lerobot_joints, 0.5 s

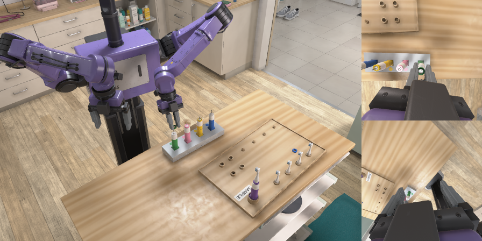R joints 152 28 46 94 109 104 -137, 475 -160 366, 0 0 -100, -57 -82 0, 94. L joints 138 34 52 136 -67 -69 111, 384 97 174, 31 0 -95, -2 -100 0, 19. Torso joints 787. Base. Camera 1244 -270 1004, -69 32 -65, 46 89 -5
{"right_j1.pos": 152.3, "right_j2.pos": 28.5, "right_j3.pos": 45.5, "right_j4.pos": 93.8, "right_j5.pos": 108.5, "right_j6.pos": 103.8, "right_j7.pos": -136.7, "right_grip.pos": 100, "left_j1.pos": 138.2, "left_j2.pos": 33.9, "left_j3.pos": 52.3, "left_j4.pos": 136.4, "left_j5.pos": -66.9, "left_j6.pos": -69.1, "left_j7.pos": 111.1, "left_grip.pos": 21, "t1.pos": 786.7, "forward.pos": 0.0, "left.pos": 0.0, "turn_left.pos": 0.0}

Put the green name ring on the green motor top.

{"right_j1.pos": 152.3, "right_j2.pos": 28.5, "right_j3.pos": 45.5, "right_j4.pos": 93.8, "right_j5.pos": 108.5, "right_j6.pos": 103.8, "right_j7.pos": -136.7, "right_grip.pos": 100, "left_j1.pos": 137.3, "left_j2.pos": 32.9, "left_j3.pos": 52.0, "left_j4.pos": 136.4, "left_j5.pos": -68.4, "left_j6.pos": -68.0, "left_j7.pos": 112.1, "left_grip.pos": 0, "t1.pos": 786.6, "forward.pos": 0.0, "left.pos": -0.1, "turn_left.pos": 0.0}
